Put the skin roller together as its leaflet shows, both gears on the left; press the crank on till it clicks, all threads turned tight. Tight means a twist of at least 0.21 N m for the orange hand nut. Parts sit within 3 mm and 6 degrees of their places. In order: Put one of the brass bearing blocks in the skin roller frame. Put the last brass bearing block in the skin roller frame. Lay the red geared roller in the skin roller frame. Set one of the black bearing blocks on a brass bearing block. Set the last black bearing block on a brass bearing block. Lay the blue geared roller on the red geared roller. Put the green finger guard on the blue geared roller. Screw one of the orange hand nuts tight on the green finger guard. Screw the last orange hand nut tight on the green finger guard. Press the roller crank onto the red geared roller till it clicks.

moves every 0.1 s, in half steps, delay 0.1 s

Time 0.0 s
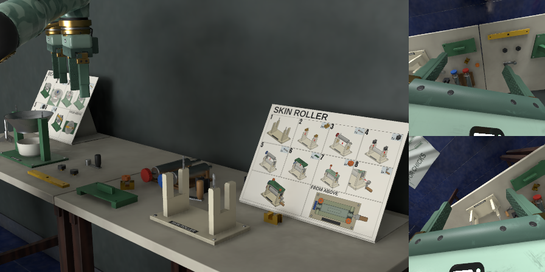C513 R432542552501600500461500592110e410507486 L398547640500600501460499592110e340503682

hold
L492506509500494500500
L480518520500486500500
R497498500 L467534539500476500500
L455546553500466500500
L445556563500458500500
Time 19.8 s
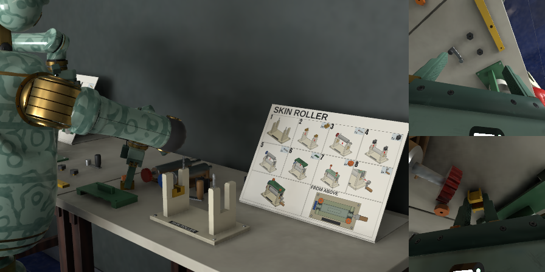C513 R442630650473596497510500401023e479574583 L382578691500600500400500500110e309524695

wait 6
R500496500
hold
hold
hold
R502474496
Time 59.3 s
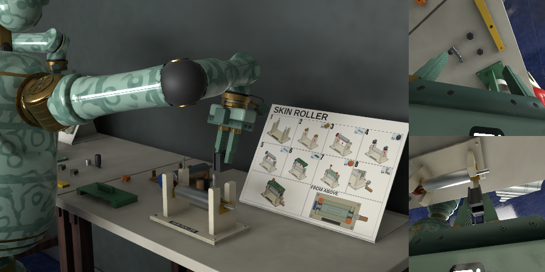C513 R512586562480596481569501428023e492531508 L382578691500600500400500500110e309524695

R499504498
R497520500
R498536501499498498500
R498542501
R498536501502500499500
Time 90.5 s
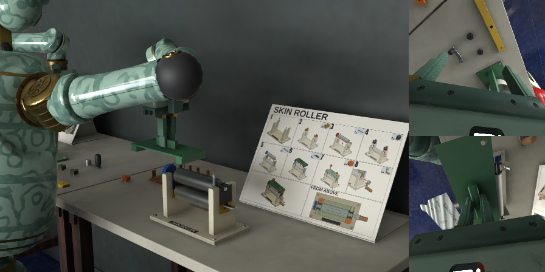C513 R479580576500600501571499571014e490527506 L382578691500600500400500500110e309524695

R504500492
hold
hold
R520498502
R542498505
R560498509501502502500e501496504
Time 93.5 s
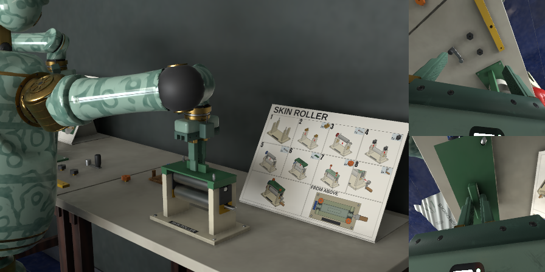C513 R497595577500600501571499570014e491533505 L382578691500600500400500500110e309524695

hold
R499490498
R499478498
R500470500
R500472500
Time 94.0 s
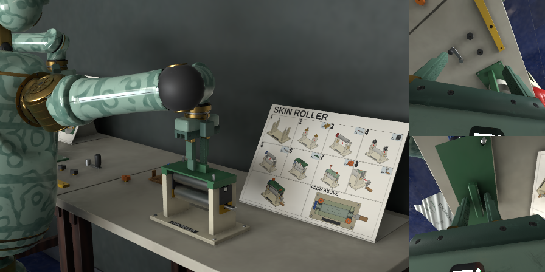C513 R497593577500600501572499570030e491533505 L382578691500600500400500500110e309524695

R500478500
hold
hold
hold
R493480508500500500517
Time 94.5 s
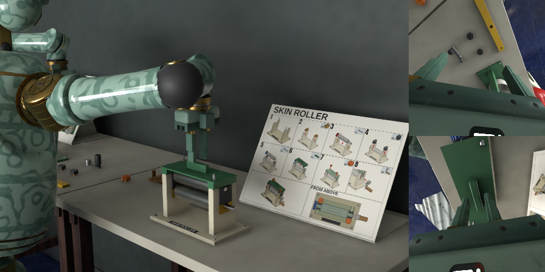C513 R497589577500600501572499570030e491532505 L382578691500600500400500500110e309524695

R485464520
R467468546e510462545
R452488571
R441508587500498500500
R436526593501494502500
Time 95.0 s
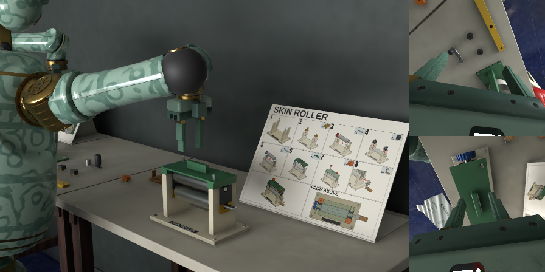C513 R491583586500600501571499570047e493525514 L382578691500600500400500500110e309524695

R433536596501486502500
R432542594501480502500
R433546593501478502500
R436548593503476500500
R436548593503476500500
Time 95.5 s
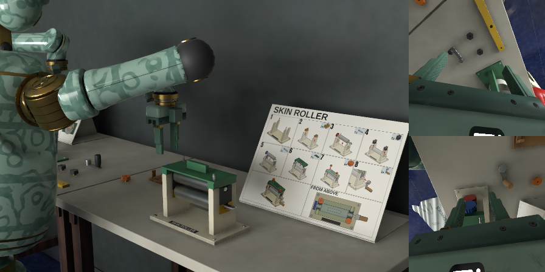C513 R475593611500600499562500579047e496524544 L382578691500600500400500500110e309524695

R436550593503476500500
R436550593503476500500
R436550593503476500500
R438548592501476502500
R438546592501476502500
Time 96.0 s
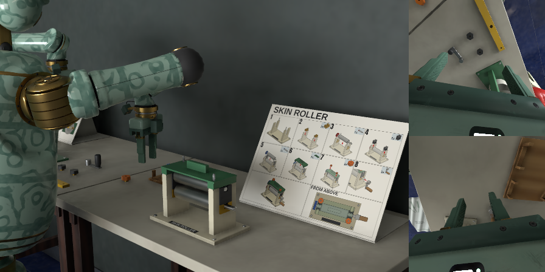C513 R458606636500600500543500590047e489531575 L382578691500600500400500500110e309524695

R436544593503478500500
R439542594503478500500
R444538587503478500500
R451532574504482499500
R464524554504486499500
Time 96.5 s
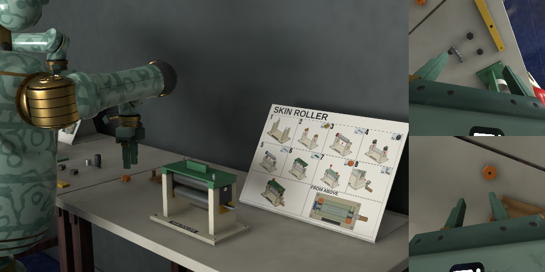C513 R443617661499600499524501597047e471541599 L382578691500600500400500500110e309524695

R477518539502490499500
R490510520
hold
R500498500
hold
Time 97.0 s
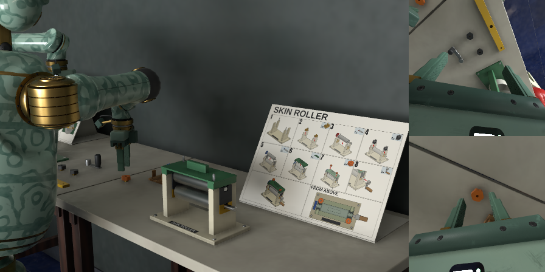C513 R437621670500600499517501599047e461546606 L382578691500600500400500500110e309524695

R500502500
R504520499502498499500
R508538497
R508544497
R503540498
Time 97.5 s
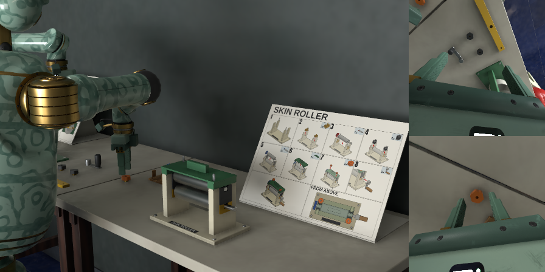C513 R438625669501600500516500599047e461548605 L382578691500600500400500500110e309524695

R499524498
hold
hold
R500498500502500499460
R500500500502500499460
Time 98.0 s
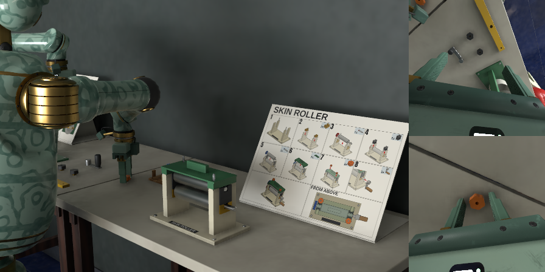C513 R438631669501600500516500599047e461552606 L382578691500600500400500500110e309524695

R502500499500500500464
hold
R499500498
hold
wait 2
R507482489500498500500
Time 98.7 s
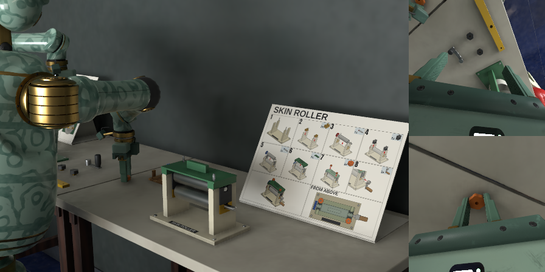C513 R438631669501600500516500599028e461551605 L382578691500600500400500500110e309524695

R517464476500492500500
R534450453501484502500
R548446429498478501500
R560444415498472501500
R567440407497470500500
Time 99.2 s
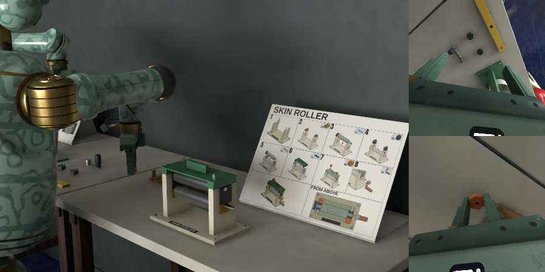C513 R446620658501600501503499600028e472543598 L382578691500600500400500500110e309524695

R567438404497470500500
R565438405497470500500
R565438405498468501500
R565438405498468501500
R567438404497470500500
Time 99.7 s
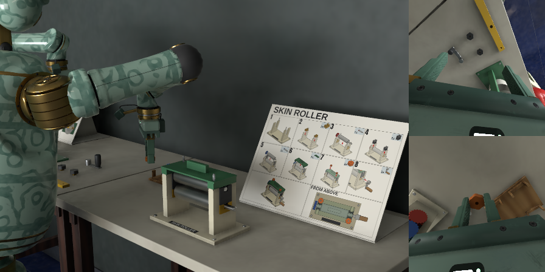C513 R464604633500600502474498597028e490528572 L382578691500600500400500500110e309524695

R567438404497470500500
R567436404497468500500
R565440408497470500500
R560444415497472500500
R552450424497476500500
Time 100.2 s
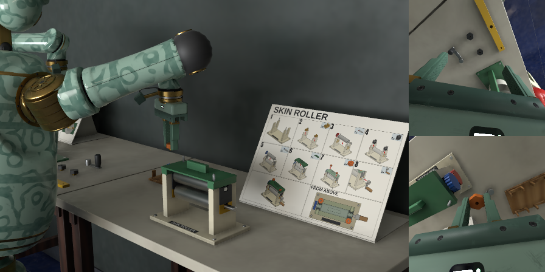C513 R481588608500600502448498586028e495519541 L382578691500600500400500500110e309524695

R541460442499480498500
R529472459499486498500
R514486479
R505496493497498500500
hold
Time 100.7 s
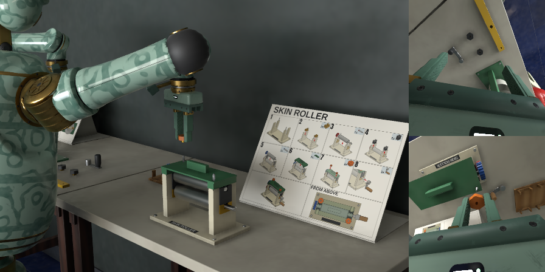C513 R488581597500600501438499578028e493518525 L382578691500600500400500500110e309524695

hold
R497520500
R494540499
R496544498
R497536500500500500500e503508508
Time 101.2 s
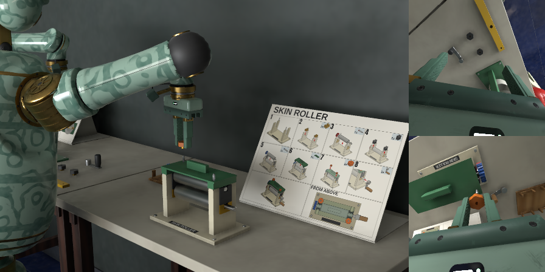C513 R488586597500600500438500578028e494519526 L382578691500600500400500500110e309524695

R499528498
R499520498
R499510498
hold
hold
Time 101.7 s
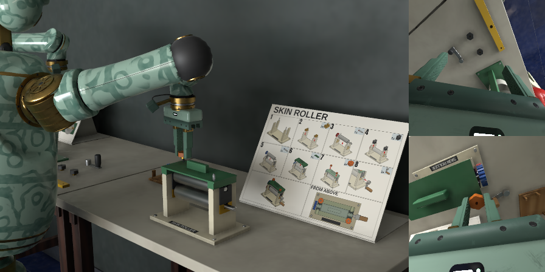C513 R488592597500600500438500578028e495521527 L382578691500600500400500500110e309524695

R500504500
R500506500
R500508500
R499508498
hold
R500504500500508500500
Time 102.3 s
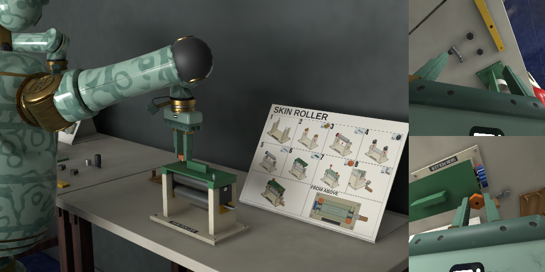C513 R488593597500600500438500578028e495522527 L382578691500600500400500500110e309524695

R500504500500548500500
R500504500499592498500
R500504500499612498500
R500504500500616500500
R500504500500618500500
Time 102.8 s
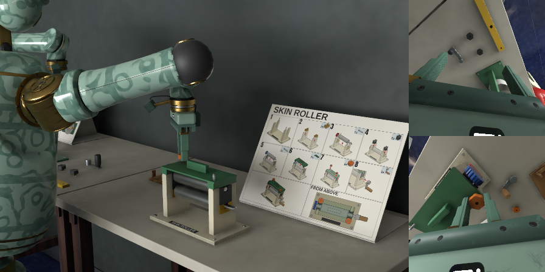C513 R488593597500600500487500599028e495524527 L382578691500600500400500500110e309524695

R500504500499618498500e502508503
R500504500499618498500
R499504498500616500500
R499504498500616500500
R499504498500618500500e501508502
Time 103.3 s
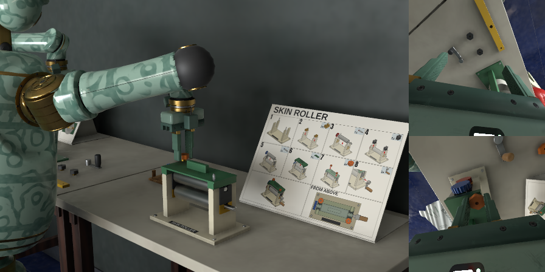C513 R488593597501600500581499558028e496526527 L382578691500600500400500500110e309524695

R499504498500618500500
R499504498497618500500
R497504500497616500500
R497504500500616500500
R497504500500618500500
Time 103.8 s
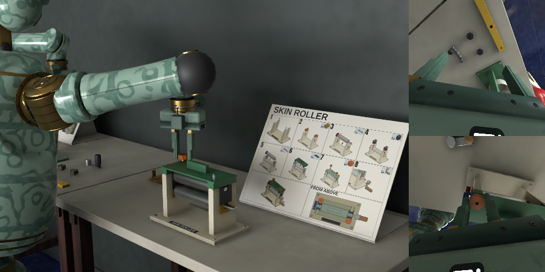C513 R488593597500600500590499457028e497529527 L382578691500600500400500500110e309524695

R497504500499618498500e502512503
R497504500499618498500
R497504500498618501500
R497504500498616501500e501508502
R497504500498616501500
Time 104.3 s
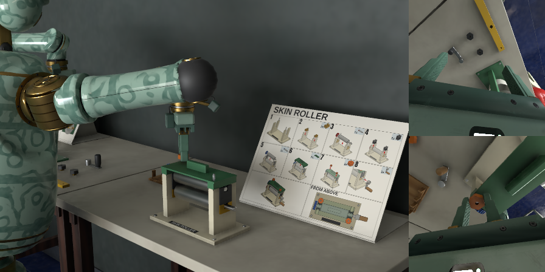C513 R488593597500600500505500400028e497533526 L382578691500600500400500500110e309524695

R497504500497616500500
R496504501497618500500
R496504501498618501500
R496504501500608500500
R496504501500570500500
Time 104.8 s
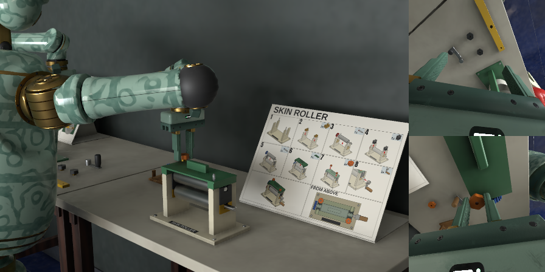C513 R488593597501600500415500448028e498536526 L382578691500600500400500500110e309524695

R497504502501528502511
hold
hold
R499498498
R500498497500492500500
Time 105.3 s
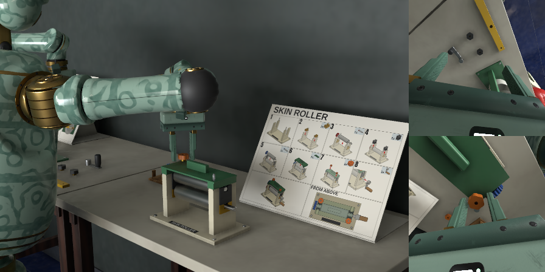C513 R488594597500600500403500477039e498538526 L382578691500600500400500500110e309524695

R499498498500452500500
R500500500500408500500e498480501
R500498500500386500500
R500498500500382500500
R499498498501382502500
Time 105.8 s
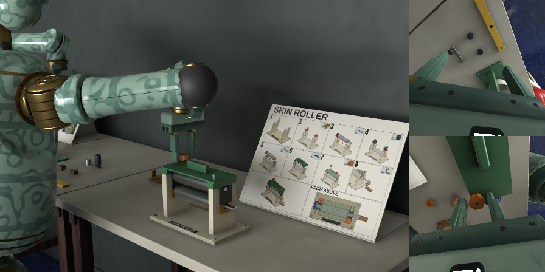C513 R488594597500600500430500428039e498535526 L382578691500600500400500500110e309524695

R499500498501382502500
R500500500500384500500
R500500500500382500500
R500498500500382500500e498484501
R499498498501382502500
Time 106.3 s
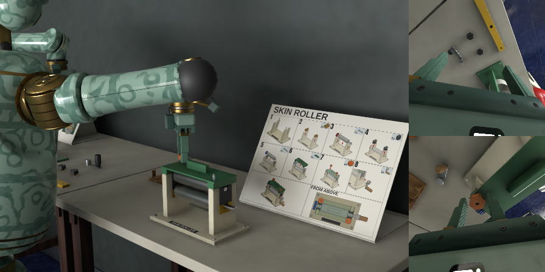C513 R488594597500600499531499405039e497532527 L382578691500600500400500500110e309524695

R499498498501382502500
R500498497501382502500
R502500499503382500500e494484499
R500500500503382500500
R497498500500382500500
